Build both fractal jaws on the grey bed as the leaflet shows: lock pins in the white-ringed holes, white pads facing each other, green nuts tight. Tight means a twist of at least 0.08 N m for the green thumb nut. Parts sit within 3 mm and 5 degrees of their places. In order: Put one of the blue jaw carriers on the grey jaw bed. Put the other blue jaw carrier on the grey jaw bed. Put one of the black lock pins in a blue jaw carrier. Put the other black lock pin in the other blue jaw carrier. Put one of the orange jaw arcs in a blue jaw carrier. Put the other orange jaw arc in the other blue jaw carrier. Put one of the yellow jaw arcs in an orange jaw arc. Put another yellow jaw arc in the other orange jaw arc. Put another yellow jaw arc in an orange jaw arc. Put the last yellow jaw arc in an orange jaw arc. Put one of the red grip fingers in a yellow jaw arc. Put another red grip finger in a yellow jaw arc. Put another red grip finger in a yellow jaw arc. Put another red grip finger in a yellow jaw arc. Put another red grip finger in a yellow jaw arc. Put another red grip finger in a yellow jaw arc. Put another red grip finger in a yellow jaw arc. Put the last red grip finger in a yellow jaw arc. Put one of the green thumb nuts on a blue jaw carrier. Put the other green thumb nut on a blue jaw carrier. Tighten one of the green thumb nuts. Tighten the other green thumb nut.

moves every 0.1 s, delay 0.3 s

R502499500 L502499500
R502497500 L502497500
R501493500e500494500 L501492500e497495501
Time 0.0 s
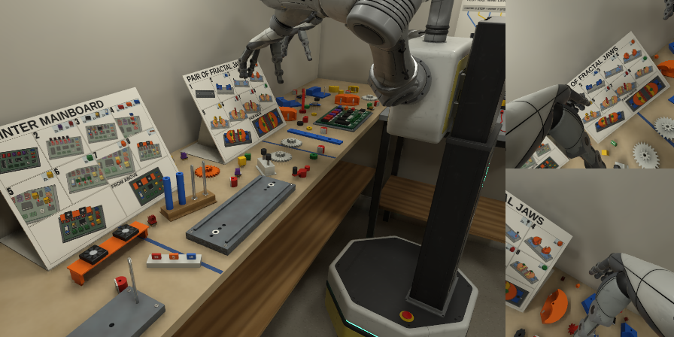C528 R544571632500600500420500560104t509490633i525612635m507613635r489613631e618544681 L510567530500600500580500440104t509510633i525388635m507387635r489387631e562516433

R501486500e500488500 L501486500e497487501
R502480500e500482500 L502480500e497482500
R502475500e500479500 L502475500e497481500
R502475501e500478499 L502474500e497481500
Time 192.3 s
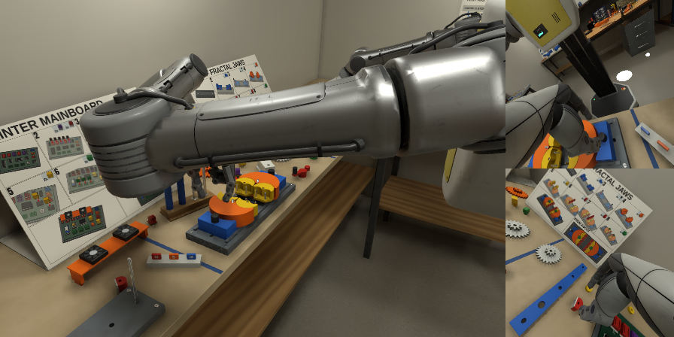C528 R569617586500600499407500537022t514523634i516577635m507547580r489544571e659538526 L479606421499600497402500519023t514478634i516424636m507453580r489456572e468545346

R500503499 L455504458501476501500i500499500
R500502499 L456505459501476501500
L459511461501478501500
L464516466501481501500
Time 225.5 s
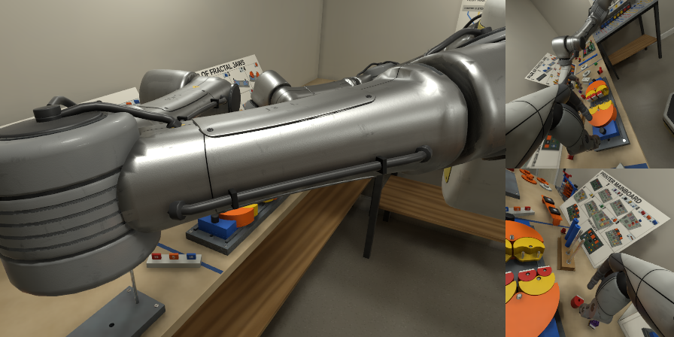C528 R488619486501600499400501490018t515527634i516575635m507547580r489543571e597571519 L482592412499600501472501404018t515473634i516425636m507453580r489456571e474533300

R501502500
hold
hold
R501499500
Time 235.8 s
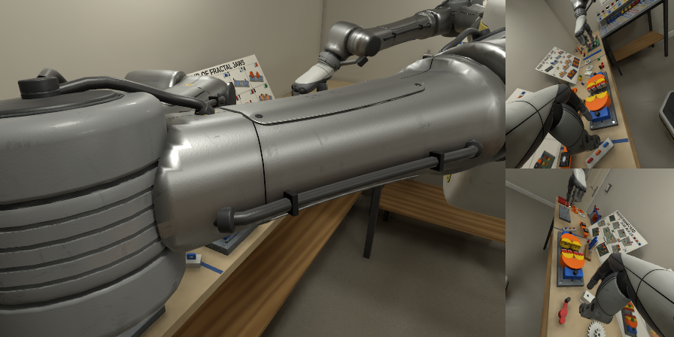C528 R540589498500600500408500460018t515527634i516574636m507547580r489543571e647526530 L479589398500600500480500402018t515473634i516425636m507453580r489456571e480526287

B508473491
B511462487
B514452484
R503500502 B516445482
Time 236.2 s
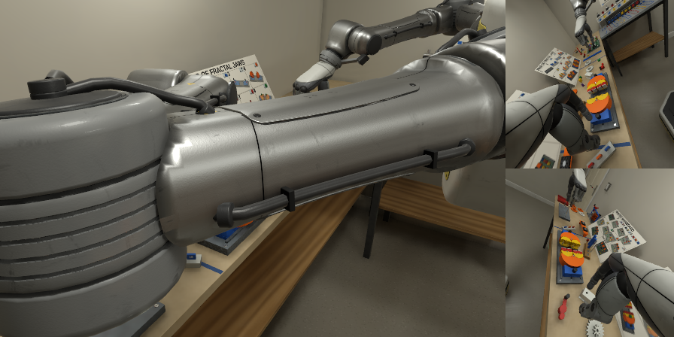C528 R542589502500600501408501461018t515527634i516574636m507547580r489543571e649527533 L480590402500600501479501402018t515473634i516425636m507453580r489456571e481526290

B517440480
B518435478
B519434478
B518435478
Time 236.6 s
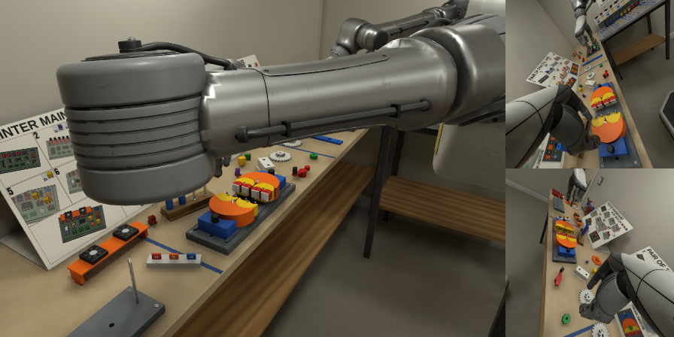C528 R554589527500600500406500465018t515527634i516574636m507547580r489543571e661526550 L487589430500600500474500403018t515473634i516425636m507453580r489456571e482526315

B517438479
B516443481
R500498497500500500500 B515450483
B512459486
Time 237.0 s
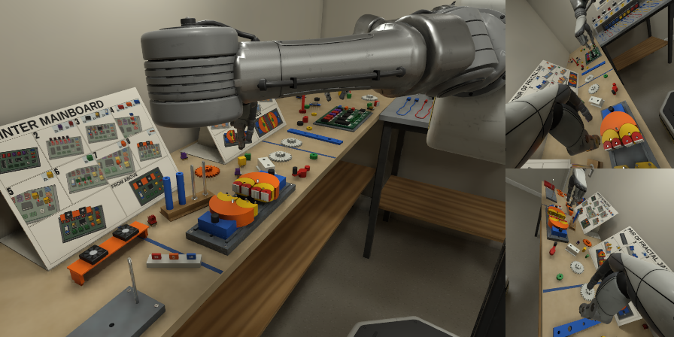C528 R572590558500600500404500471018t515527634i516574636m507547580r489543571e680526573 L499590466500600500468500405018t515473634i516425636m507453580r489456571e487526350

R499499497 B509470490
B505482494
B503492497
B503493497
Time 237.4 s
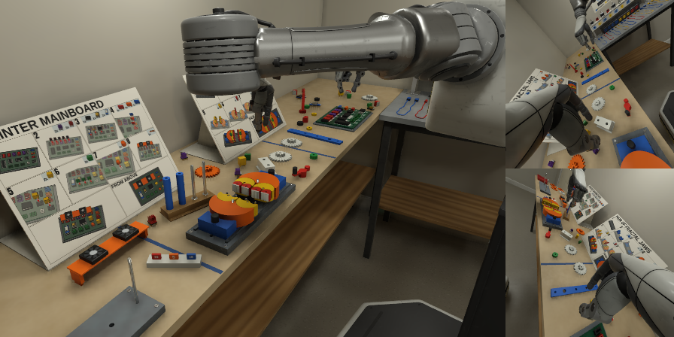C528 R586590579500600500403500476018t515527634i516574636m507547580r489543571e696526591 L509589491500600500464500407018t515473634i516425636m507453580r489456571e492526378

B507485495
B512474491
B517463487
B521454483
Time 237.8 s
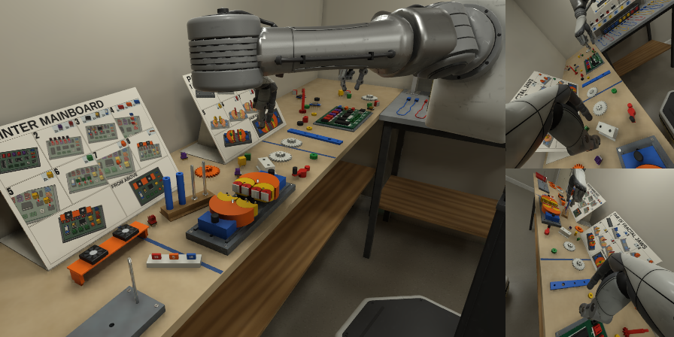C528 R589589583500600500403500477018t515527634i516574636m507547580r489543571e700527596 L511589495500600501463501407018t515473634i516425636m507453580r489456571e493526385

B524447481
B526443479
B527440478
B528438477
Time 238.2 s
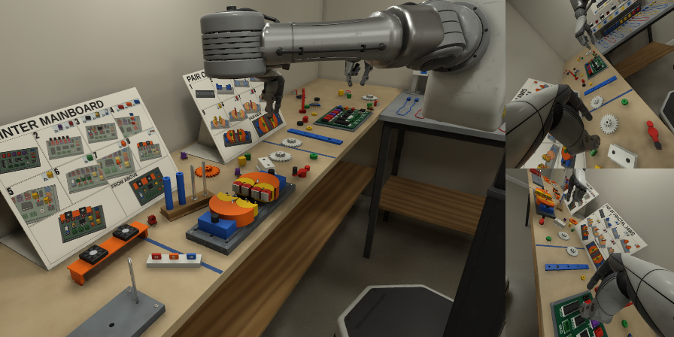C528 R601590603500600500402500481018t515527634i516574636m507547580r489543571e710527608 L519589519500600500459500409018t515473634i516425636m507453580r489456571e495526406

B527438477
B526440478
B525445480
B522452482
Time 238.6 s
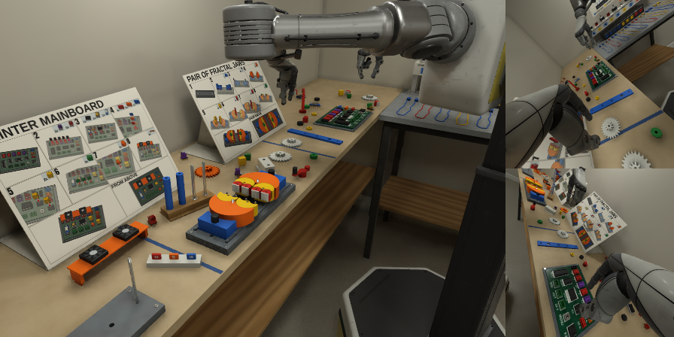C528 R619589631500600500401500487018t515527634i516574636m507547580r489543571e728526629 L532589552500600500453500412018t515473634i516425636m507453580r489456571e501526441

B518460485
B514470489
B509481493
B504491496
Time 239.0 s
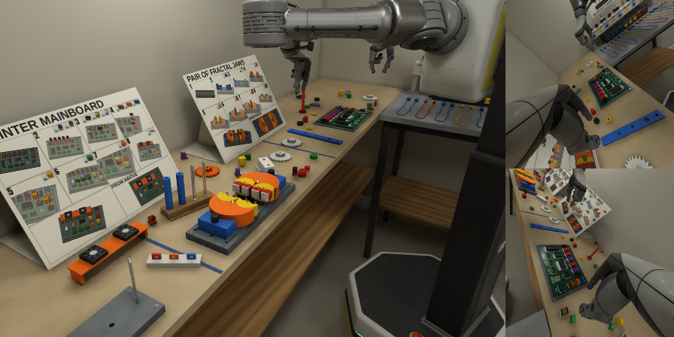C528 R637590656500600500400500493018t515527634i516574636m507547580r489543571e747526648 L546589582500600500448500414018t515473634i516425636m507453580r489456571e509526473

hold
hold
hold
hold
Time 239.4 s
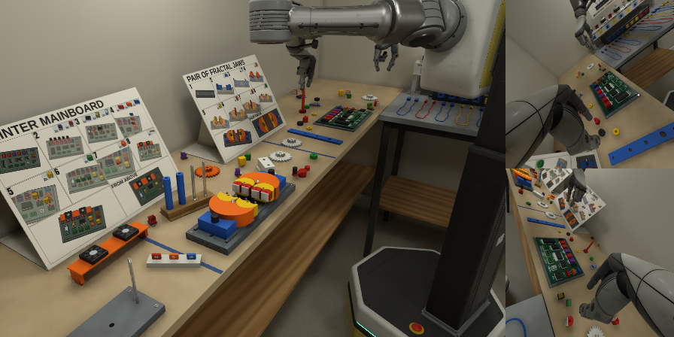C528 R643590663500600500400500495018t515527634i516574636m507547580r489543571e755526655 L550589591500600500447500415018t515473634i516425636m507453580r489456571e512526485

hold
hold
hold
hold
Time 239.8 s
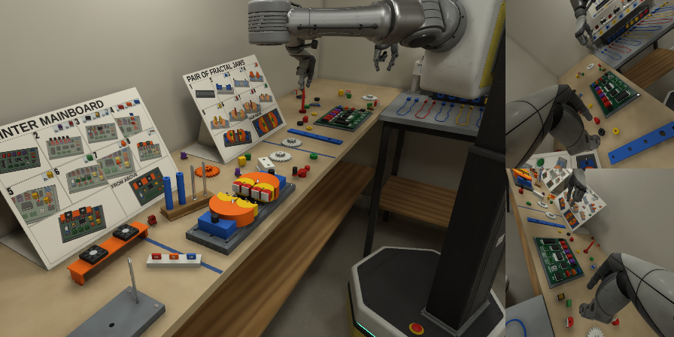C528 R643589662500600500400500495018t515527634i516574636m507547580r489543571e755526655 L550589590500600500447500415018t515473634i516425636m507453580r489456571e512526486

R493499517500506500500t500498500i500502500 L503510514t500502500i500498500
R486499537500512500500t500497500i500503500 L506521529t500503500i500497500
R481500549500515500500 L508529540
R479501553501517500500 L508530543
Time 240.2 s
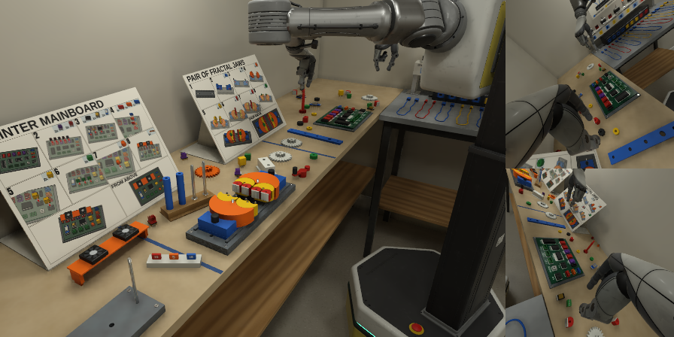C528 R643589663500600500400500495018t515527634i516574636m507547580r489543571e755526655 L550590591500600500447500415018t515473634i516425636m507453580r489456571e512526486

R479503553501518500500 L509532541
R480506551501518501500 L509533537
R481513549501517501500 L507534528
R482521548502516500500 L504531519
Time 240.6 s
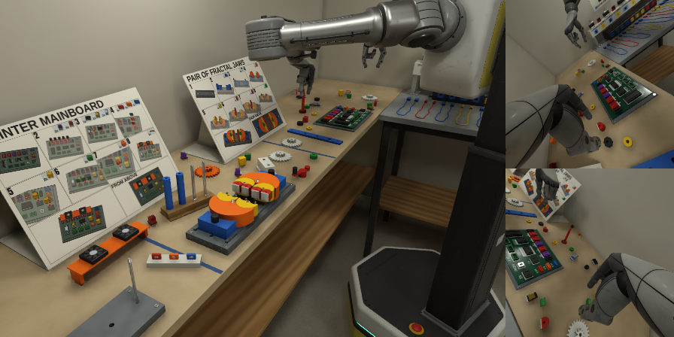C528 R634590684501600499402501518022t514524634i516577636m507547580r489543571e747533659 L553602607500600499447500415023t514476634i516422636m507453580r489456571e511538501

R483531543502514500500 L502526509
R484537537502513500500 L501520503
R488541528502510500500 L501514500
R492540519502507500500e479526499 L501509499
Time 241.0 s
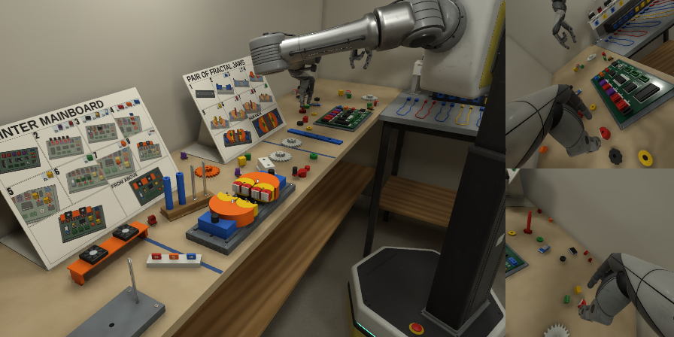C528 R627597705500600499409501540022t514524634i516577636m507547580r489543571e735542664 L555615618500600499447500415023t514476634i516422636m507453580r489456571e514549514

R496533511502504501500e486520498 L501506499
R499525504e491515498 L500504499
R500518501501501500500 L500503499
R500512499 L500502498
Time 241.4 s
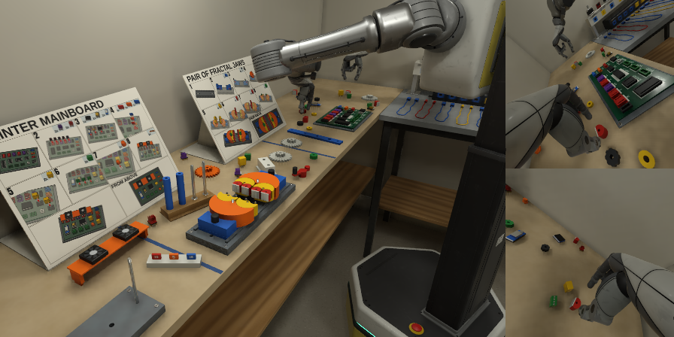C528 R622612715500600499414501551022t514524634i516577636m507547580r489543571e724553665 L556621619500600500447500415023t514476634i516422636m507453580r489456571e515554515

R500507499
R500505499
R500503499
R500502498
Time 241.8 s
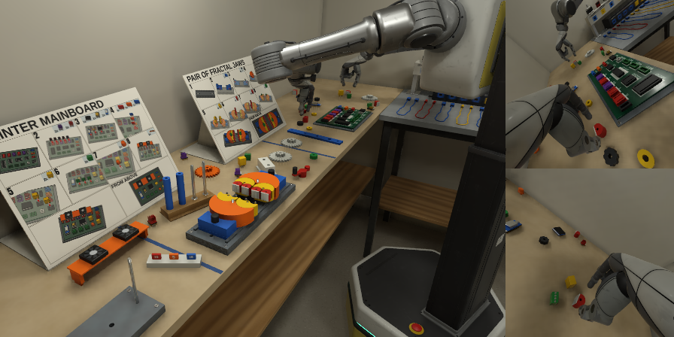C528 R622621717500600499415500553022t514524634i516577636m507547580r489543571e722557664 L556623619500600500447500415023t514476634i516422636m507453580r489456571e516555515

hold
hold
hold
hold
